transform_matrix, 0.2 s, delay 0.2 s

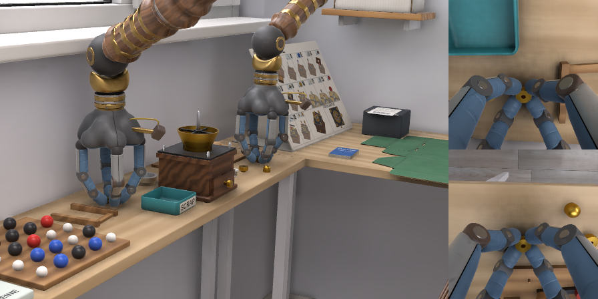R 512 -223 20, 1 5 -100, 78 63 4, 17, tips 0 -18 178, 17 0 178, 0 18 179, -18 0 179. L 679 246 21, -1 -4 -100, -63 78 -3, 16, tips 0 17 178, 17 0 178, -1 -18 179, -19 0 179. Camera 7 1529 461, 32 -92 -23, -94 -33 4
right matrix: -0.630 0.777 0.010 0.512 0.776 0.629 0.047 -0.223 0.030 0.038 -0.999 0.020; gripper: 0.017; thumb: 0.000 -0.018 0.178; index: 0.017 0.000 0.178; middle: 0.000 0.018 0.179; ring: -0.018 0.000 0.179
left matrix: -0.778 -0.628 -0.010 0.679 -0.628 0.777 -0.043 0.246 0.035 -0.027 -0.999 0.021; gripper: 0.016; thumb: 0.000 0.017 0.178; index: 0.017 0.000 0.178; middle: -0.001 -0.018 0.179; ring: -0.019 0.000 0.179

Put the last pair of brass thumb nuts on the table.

right matrix: -0.630 0.777 0.010 0.512 0.776 0.629 0.047 -0.223 0.030 0.038 -0.999 0.021; gripper: 0.020; thumb: 0.000 -0.019 0.178; index: 0.020 -0.001 0.179; middle: -0.001 0.021 0.179; ring: -0.019 0.000 0.179
left matrix: -0.778 -0.629 -0.010 0.679 -0.628 0.777 -0.043 0.246 0.035 -0.028 -0.999 0.021; gripper: 0.020; thumb: 0.000 0.020 0.178; index: 0.018 0.000 0.178; middle: -0.001 -0.021 0.179; ring: -0.022 0.000 0.180
